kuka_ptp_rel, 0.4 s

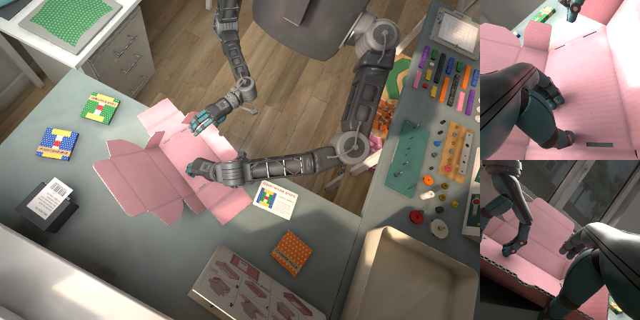R joints -13 12 -45 119 -74 -67 72, 437 -92 839, 64 -21 -74, 70 -23 67, 93, tips 15 -9 124, 21 99 125, 4 99 125, -12 100 122. L joints 66 23 -86 74 95 -49 -43, 563 -5 797, 1 0 -100, -13 99 0, 45, tips 15 -17 124, 21 -76 125, 4 -76 125, -12 -77 122. Torso joints 398. Base. Camera 831 167 1814, -36 -8 -93, -53 84 13

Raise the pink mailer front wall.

R: PTP_REL {A1 8.95, A2 -0.56, A3 3.77, A4 2.48, A5 25.49, A6 -10.59, A7 -13.69}
R: GRIP(75.4)
R: SET_thumb({thumb_x 0.3, thumb_y 2.5, thumb_z 0.1})
L: PTP_REL {A1 -0.02, A2 -0.03, A3 0.00, A4 -0.06, A5 0.01, A6 0.01, A7 -0.04}
L: GRIP(51.0)
